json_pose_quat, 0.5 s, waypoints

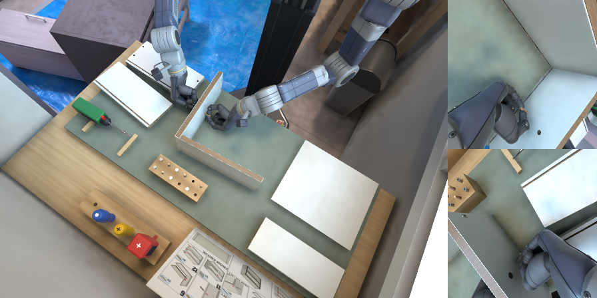R 371 -158 71, 9 86 -50, 28 -50 -82, 0, tips 21 44 80, 18 47 124, 6 44 74, -10 40 66, -22 39 60. L 375 -125 60, -6 -96 -26, -35 -22 91, 0, tips 17 -35 106, 19 -54 108, 6 -44 65, -10 -42 57, -22 -42 52. Base. Camera 762 39 840, -35 -7 -93, -38 92 7
{"right": {"position": [0.371, -0.158, 0.071], "rotation": [0.489, -0.859, -0.098, -0.111], "gripper": 0.000, "thumb": [0.021, 0.044, 0.080], "index": [0.018, 0.047, 0.124], "middle": [0.006, 0.044, 0.074], "ring": [-0.010, 0.040, 0.066], "little": [-0.022, 0.039, 0.060]}, "left": {"position": [0.375, -0.125, 0.060], "rotation": [0.603, 0.777, -0.160, 0.087], "gripper": 0.000, "thumb": [0.017, -0.035, 0.106], "index": [0.019, -0.054, 0.108], "middle": [0.006, -0.044, 0.065], "ring": [-0.010, -0.042, 0.057], "little": [-0.022, -0.042, 0.052]}, "base": [0.000, 0.000, 0.000]}

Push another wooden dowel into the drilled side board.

{"right": {"index": [0.016, 0.051, 0.125], "ring": [-0.011, 0.040, 0.067]}, "left": {"position": [0.374, -0.127, 0.061], "rotation": [0.605, 0.775, -0.160, 0.087], "thumb": [0.017, -0.038, 0.105], "index": [0.020, -0.049, 0.105], "ring": [-0.011, -0.042, 0.057], "little": [-0.021, -0.042, 0.052]}}
